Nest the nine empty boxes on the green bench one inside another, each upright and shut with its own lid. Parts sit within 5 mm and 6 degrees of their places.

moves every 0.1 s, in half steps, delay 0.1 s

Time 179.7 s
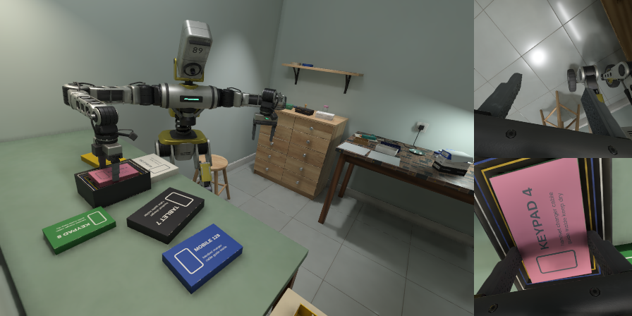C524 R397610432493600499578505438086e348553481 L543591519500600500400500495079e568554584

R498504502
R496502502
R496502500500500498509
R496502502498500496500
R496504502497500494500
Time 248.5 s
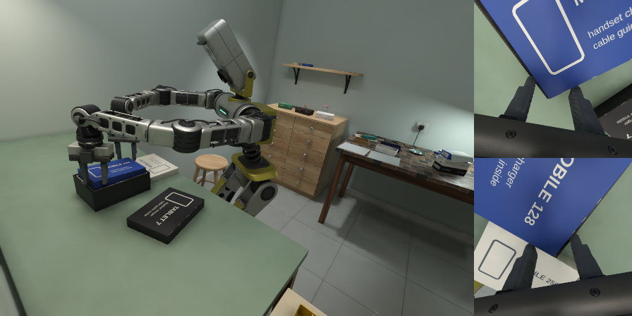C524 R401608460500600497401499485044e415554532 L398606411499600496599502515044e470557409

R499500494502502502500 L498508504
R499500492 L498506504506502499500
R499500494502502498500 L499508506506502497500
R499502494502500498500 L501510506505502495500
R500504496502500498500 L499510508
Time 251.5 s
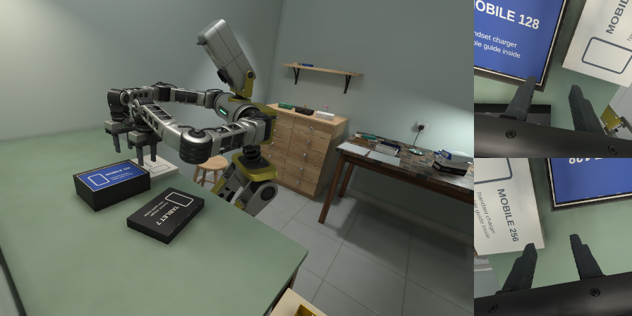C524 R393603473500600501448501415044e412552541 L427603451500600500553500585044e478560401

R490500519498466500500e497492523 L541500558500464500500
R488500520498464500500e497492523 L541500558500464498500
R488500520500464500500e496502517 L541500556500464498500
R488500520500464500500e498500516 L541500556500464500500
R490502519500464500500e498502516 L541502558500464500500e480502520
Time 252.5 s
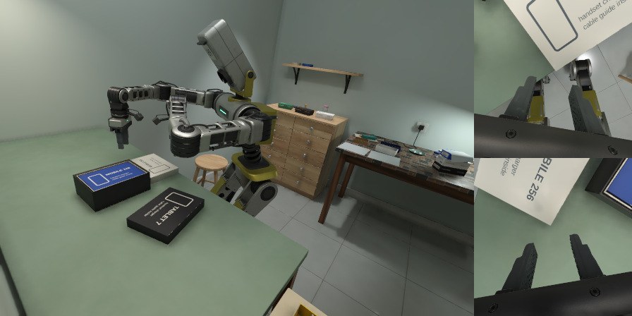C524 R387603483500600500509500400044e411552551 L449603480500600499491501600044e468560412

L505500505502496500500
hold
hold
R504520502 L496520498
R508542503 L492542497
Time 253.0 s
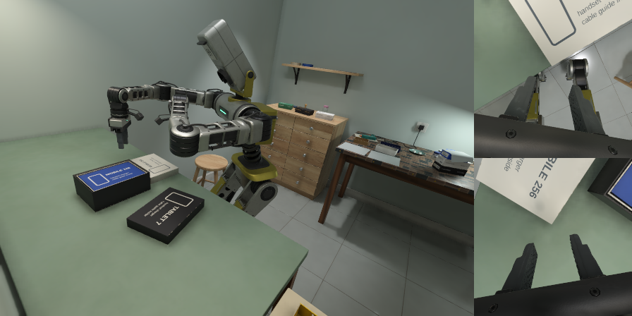C524 R388604484500600500511500401044e411553552 L449604481500600500489500599044e468562412

R510564503 L487562495
R510572503 L490572497
R506566503 L494566499
R502552502e500516498 L498552498
R500538500e502512500 L500538498500500500500
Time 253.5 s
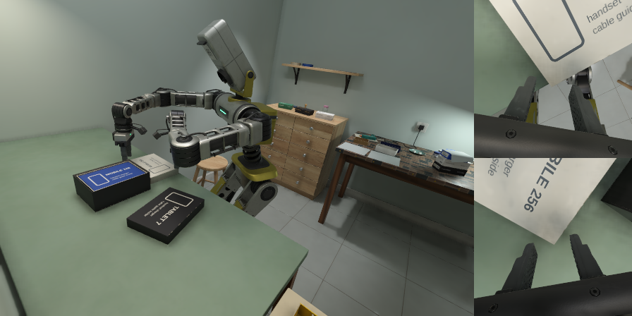C524 R390621484500600500511500401044e411561553 L447621480500600500489500599044e470571412

R500528498e502514500 L500530500
R500516500e500506496 L500516502
hold
hold
hold
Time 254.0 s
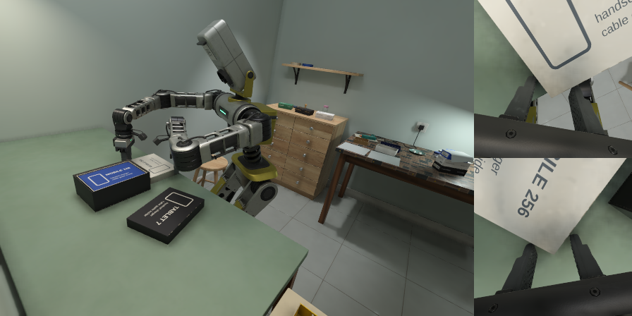C524 R390625484500600500511500401044e411562552 L447625480500600500489500599044e470572412

R508502501500502500500 L494500497
R512502503 L489500495
R510500503 L491500495
R506498501 L496498498
R504492500 L496492498498500500500
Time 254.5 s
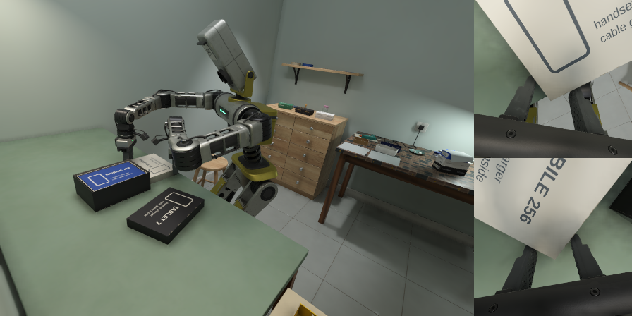C524 R391625485500600500510500401044e411562554 L446625479500600500489500599044e471572412

R502482498500500500497 L496482500
R504458498500500498509 L498460500
R504438498500500498490 L498436502500500500497
R504424500 L498422500500502502496
R506422497500500498505 L494420499
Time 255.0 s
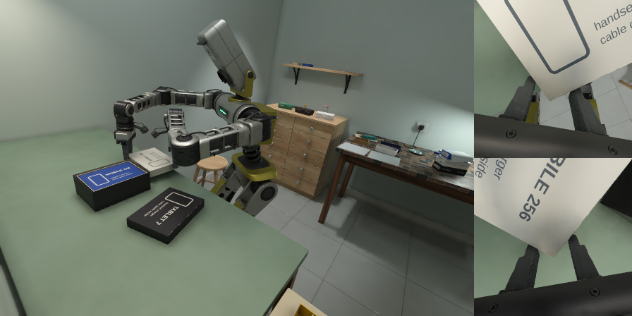C524 R391613485499600500510501401038e410557554 L446613479501600499490501599044e469566412

R504428496500508498500 L490428485500508502490e503456490
R499438494500516498500 L486438469502516502500e514446478
R501462492500522498500 L480460454502522502505
R501484492500526498500e501496490 L478482448500526502500e528474466
R501494492500530498500e501492490 L476494446500528502500
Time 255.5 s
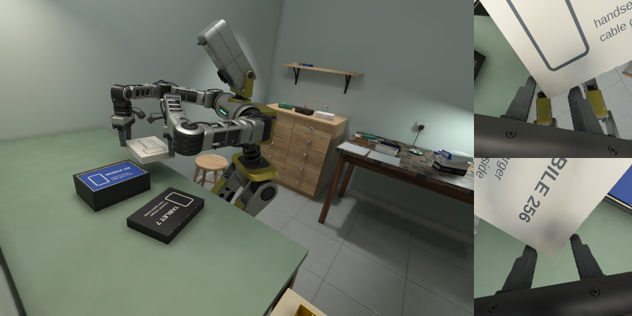C524 R390600484499600501496501400045e411551553 L443600470501600500505500600045e473556406

R501498492500530498500e501494490 L476496446500530502500
R503500490498530498500e501496494 L474500447500530502500
R503500490498530498500 L472500447500530502500
R505500487500530498500 L472500449502532502500
R506500485500530498500 L472498447502530502500
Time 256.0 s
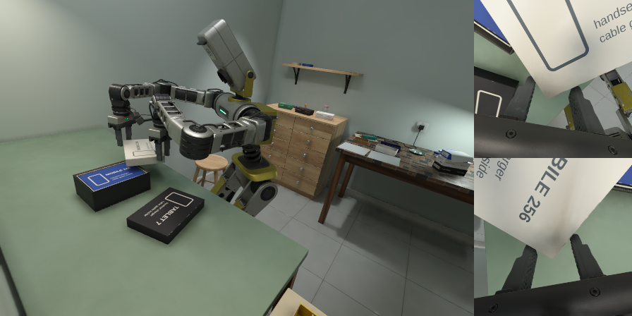C524 R389600483500600501469501405045e411550551 L437600456501600499531500595045e480557399

R506500485498528498500 L470500449500530502500
R507500487498528498500 L468500451500530502500
R508500485498530500500 L468500451500532502500
R510502483500530500500 L468500451500532500500
R510500483500530498500 L466500454500530500500
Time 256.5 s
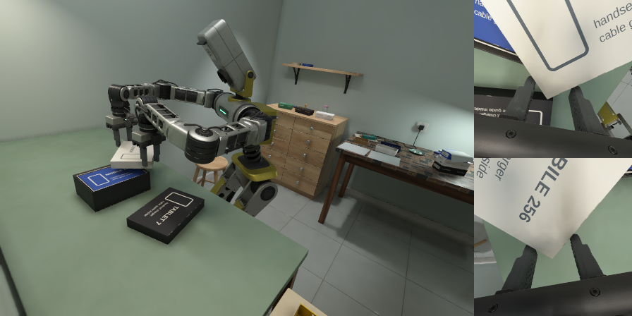C524 R390600481499600501448500415045e411550549 L430600443501600499552500585045e483557397

R510500483498530498500 L465500456500530502500
R512500480498530500500 L465500458502530502500
R514500478498530500500 L465500458502532502500
R514500478500528498500 L463500458500532502500
R513500476500528498500 L463500460500530502500e489492507
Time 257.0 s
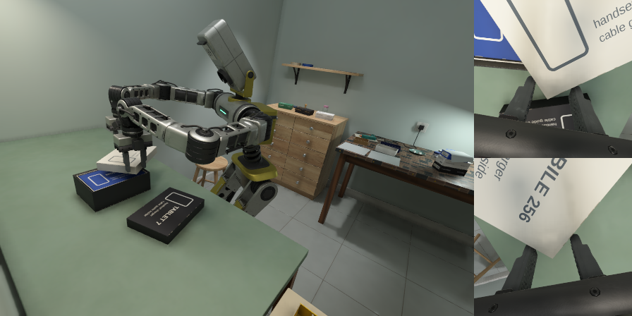C524 R392600477500600501427500432044e412551546 L421600430501600500573500569044e484557397

R513500476498530500500 L461500462500530500500e487492512
R515500476498530500500 L462500464500532500500e484492514
R515500474498530500500 L462500466500532502500
R515498472498530500500 L460500466502530502500
R515500470498530500500e507490475 L460500468502530500500
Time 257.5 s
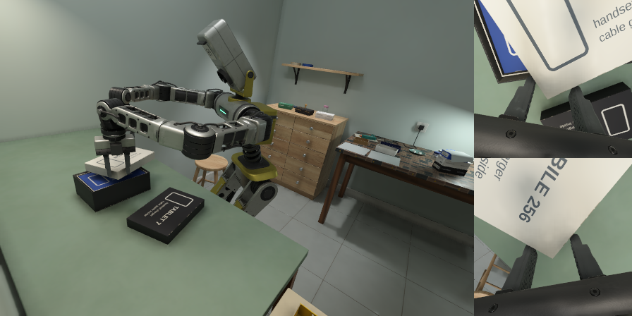C524 R395601472500600501412500453044e412551542 L411600419500600499588500547044e480556399

R515500470498530500500e507494473 L460500470500532500500
R514498468498530500500e509496471 L458500471500532502500
R514500468498528500500 L459500473500530502500
R513500470498526500500 L465500478500528500500
R511498475498522500500 L472500483500524500500
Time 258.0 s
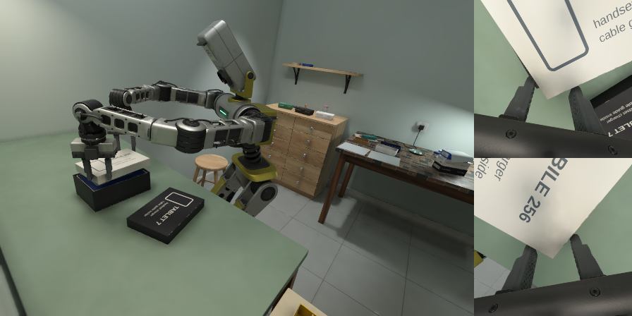C524 R399601464500600501402500479044e415550534 L400601409501600499598499521044e471554408

R506498481498514500500 L483500494
L492500501500506502500
hold
hold
R502508496494498501500 L503502508498500500500
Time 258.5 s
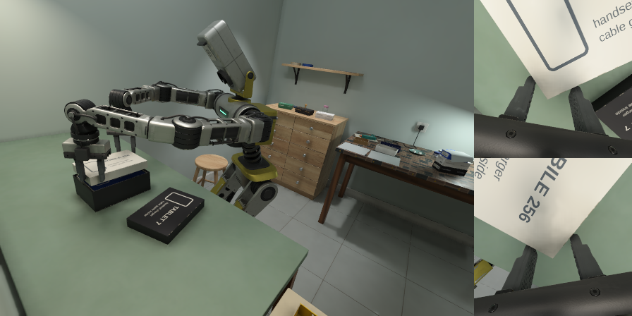C524 R400601462500600501401500485044e415550532 L398601407500600499599500516044e469554411

R502518496492498503500 L505504507494500503500
R500518496492500503500 L505506507494500503500
R500512496494500501500 L503506508
R498506498 L499506510
R498504502 L497506512500502500500
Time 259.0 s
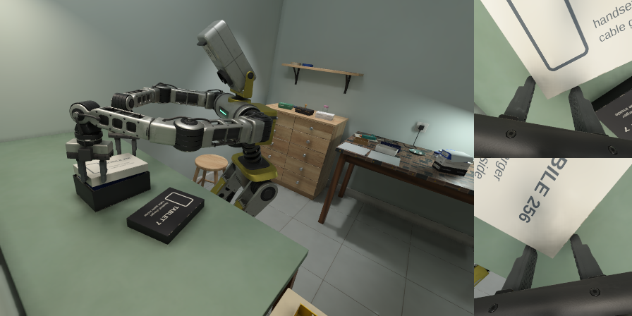C524 R400605463499600497401498483044e414552535 L399602408499600495598502517044e471555408

R498508500 L497508512
R498510498 L499512510
R500508496 L499510506
R499504494 L500506504
R501500494500502502500 L502504504504502502500
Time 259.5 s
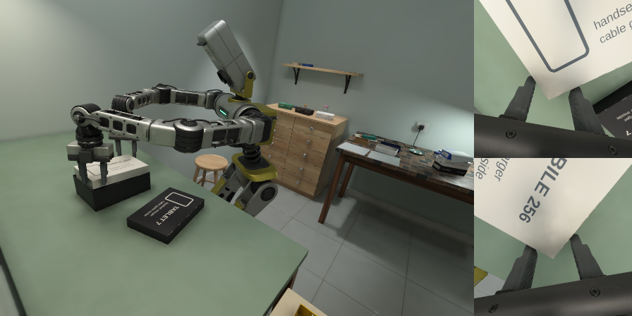C524 R400607463499600496401498483044e414553536 L398604408498600494598503517044e471556408

R503500494500502504500 L502506502
R503498492502500504500 L502510502506502503500
R499500492504500504500 L500510502506502503500
L500510502506502501500
R497500494502500500500 L498506504
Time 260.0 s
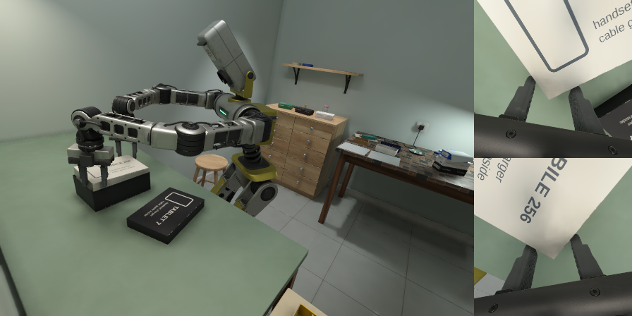C524 R400607462496600500402496483045e415552533 L399606407496600498598504517044e473557407

R498500496502500498497 L498508504504500498500
R500502496502502498500 L498510504505500495500
R500506496502502498490 L500512504
R500510496 L500512504502502500500
R501506494498500500506
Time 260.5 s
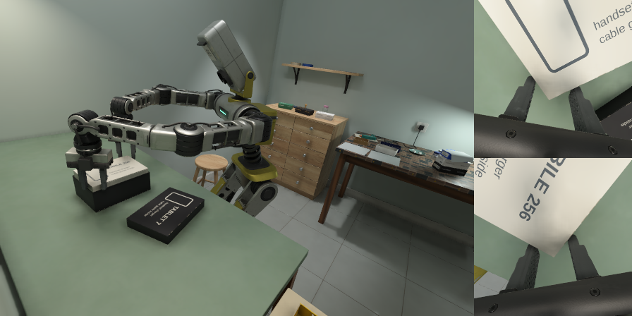C524 R400608462498600503401499484038e416553531 L399608407498600500598502518045e472559408

R501502494498500500528 L501502508502502500521
L500500504
hold
hold
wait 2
R498482500 L500486500
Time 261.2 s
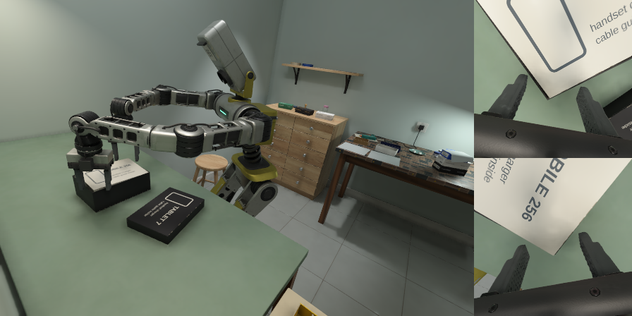C524 R400608461498600502401498484066e416553531 L399609408498600501599502517066e472559408

R498464504 L502470498500502500500e500478498
R502454532498510500500 L511456489500508500500
R504454564498522500500 L523454473498516500500
R502466588500530500500 L534472460498524498500
R504478600500534500500 L542490449500530498534
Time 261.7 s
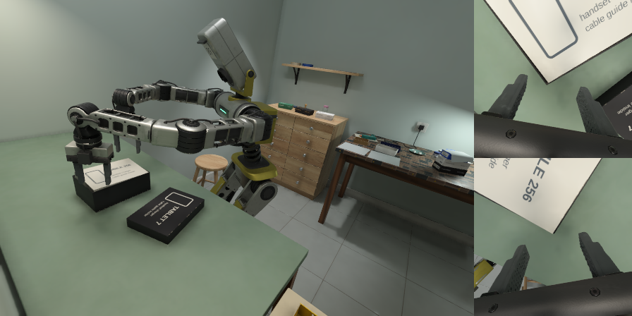C524 R400599470498600501400498494066e412548544 L402600404498600501600502508066e475554404

R502486606500536498500e489492608 L548500442500534498500
R503484608500538498500e499488609 L548502444498534500500
R505484608500536498500 L546502444498534498500e545498469
R505486608500536498500 L544500446500532498500
R503486608500536498500 L535498456500526498500
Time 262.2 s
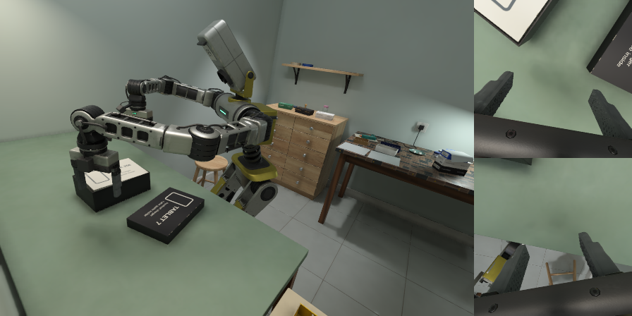C524 R402594499499600500404499527066e413546573 L414600389500600500597500478100e486554394

R503486608500538498500 L527502469500518498500
R502486606500538498500 L514502484500510500500
R502486606502536500500 L505500495
R502486606502536500500
R504486604500534498500
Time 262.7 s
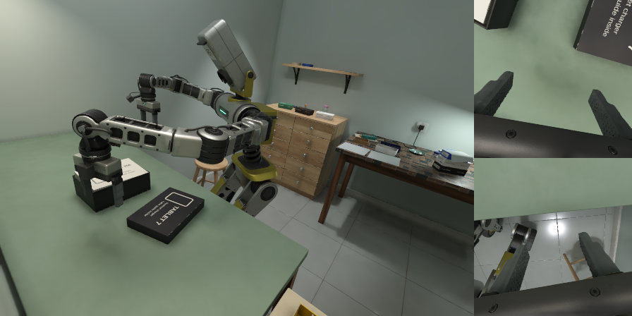C524 R403591527499600500418499558066e423548599 L419600383500600500594500466100e490555392

R504488586500530498500
R502492564500522498500
R500496534502512500500
hold
hold
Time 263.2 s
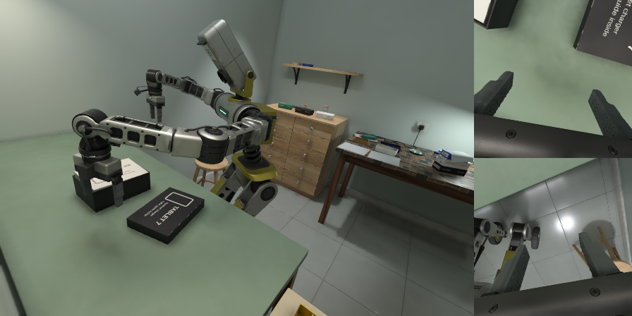C524 R404588545500600500432500573066e431550609 L419600383500600500594500466100e490554392

hold
B500500499
B500500490
B500500474
R500500502 L498500502 B500500457
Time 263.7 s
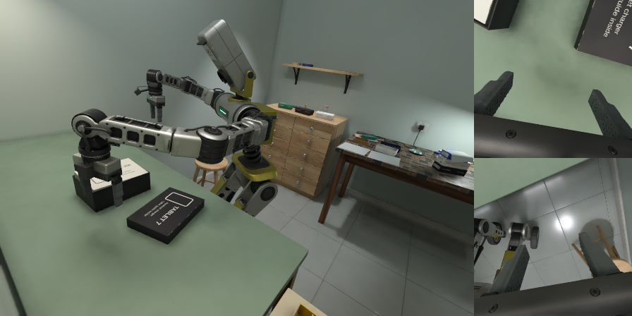C524 R405588547500600500433500575066e434550612 L416600385500600500594500465100e486554393

R500500504 B500500444
L498500502 B500500437
B500500436
R500500500 B500500442
B500500454
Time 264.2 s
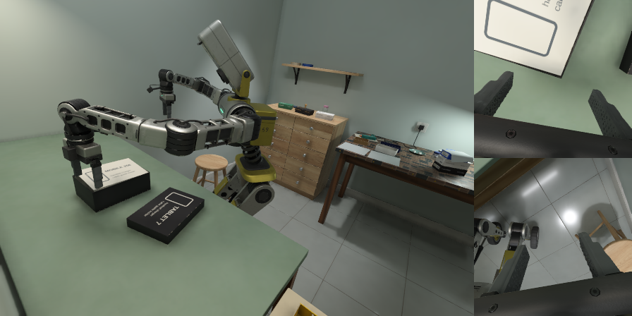C524 R415588571500600500451500587066e459550628 L391600410500600500584500445100e460554404

B500500471
R500500498 B500500488
R498500496 L502500496
hold
R500500500
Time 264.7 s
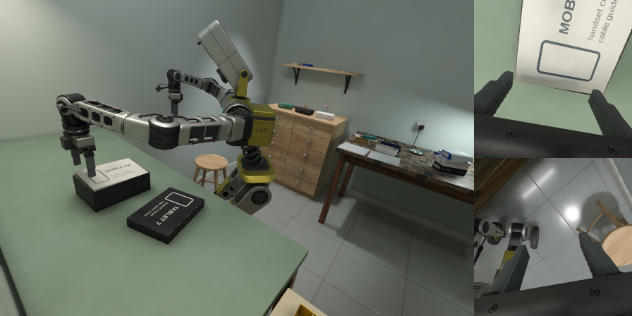C524 R419588578500600500457500590066e465550631 L384600419500600500580500440100e455554407

hold
hold
hold
L502510498
L504520496
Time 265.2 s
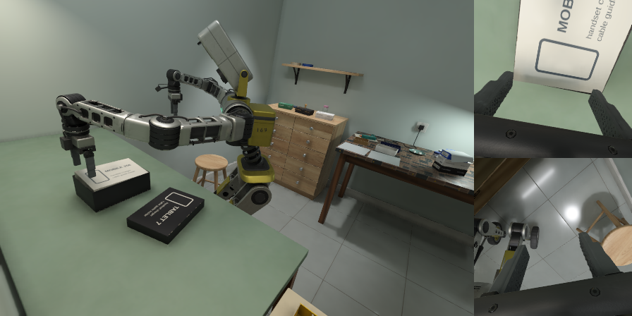C524 R419588578500600500457500590066e465550631 L384600419500600500580500440100e455554407

L505524495500498500500
L504520498
L502514498
L502508498
L500508500
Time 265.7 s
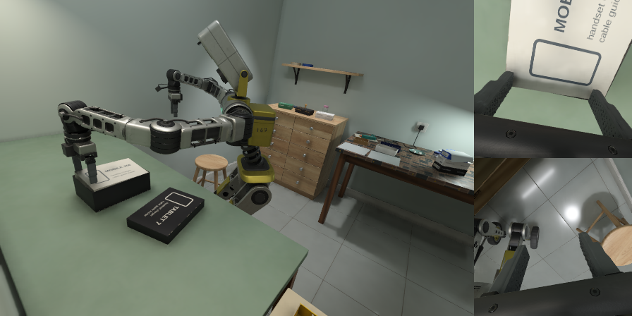C524 R419588578500600500457500590066e465550631 L385605418500600500580500440100e456557405

L500510500
L500514500
L500516500
L500514500
L500510500
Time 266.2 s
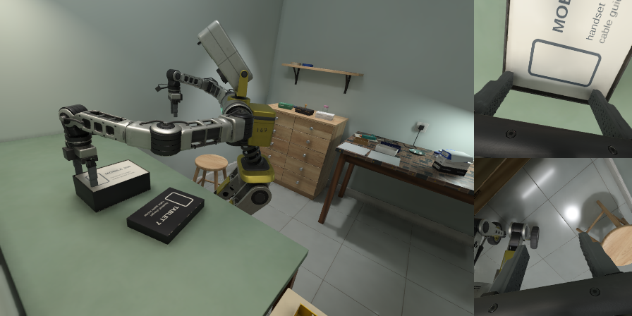C524 R419588578500600500457500590066e465550631 L385608418500600500580500440100e456558405

L500496500
L500480500
L500470500
L500474500
L500484500
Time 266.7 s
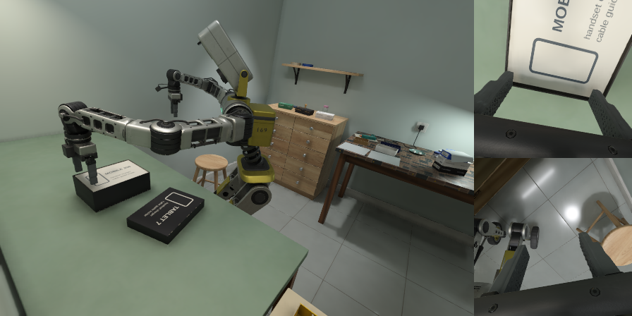C524 R419588578500600500457500590066e465550631 L385605418500600500580500440100e456557405

hold
hold
hold
R501504476500492500478 L509500507500492500460
R502508449500484500500 L518500516500480500460
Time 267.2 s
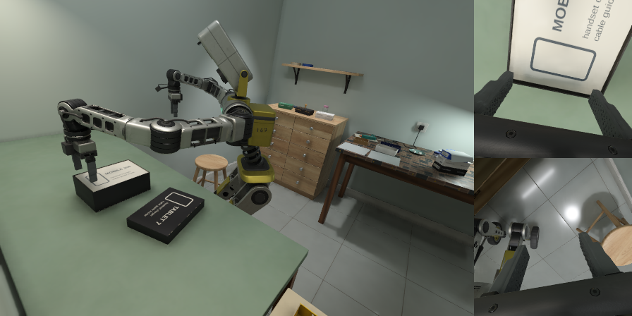C524 R419589576500600500455500589052e463550630 L386603419500600500581500442088e456557405

R501512423500478500500 L527500523500472500460
R501516407500472500500 L532500529500466500484
R502518401500470500500 L534500530500464498500
R504516401500470500500e436490439 L534500530502464498500e516496486
R502516401498470500500e440490433 L529498527502470500500
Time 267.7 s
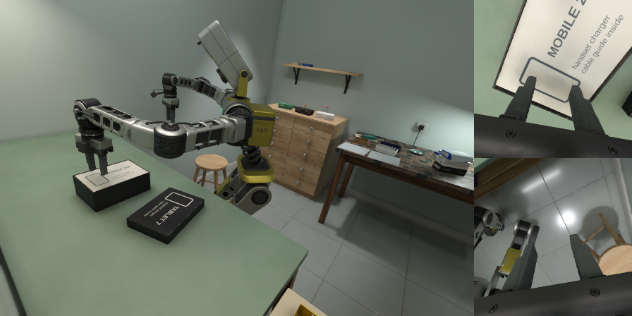C524 R419593552500600501435499576044e447548618 L394603426500600500595500469044e461557400

R502516399498468500500 L520498518500478500500
R502518399500468500500 L509500511500488500500
R502516401500470500500 L502500504
R502516401498470500500
R502516401498470500500
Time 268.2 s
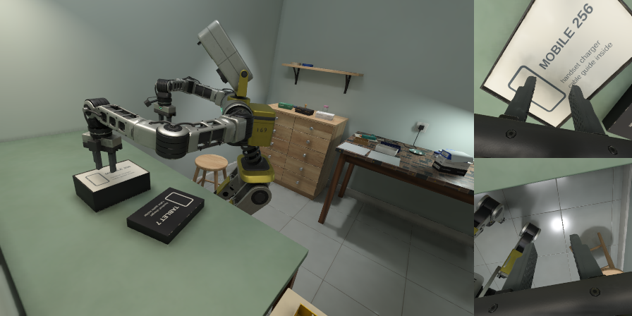C524 R420597525500600501416500554044e433548596 L397603429500600500598500479044e462557399

R502518401498470500500e469502407
R502518401500470500500e477498406
R504516401498470500500
R503514405498470500500
R503512421498476502500
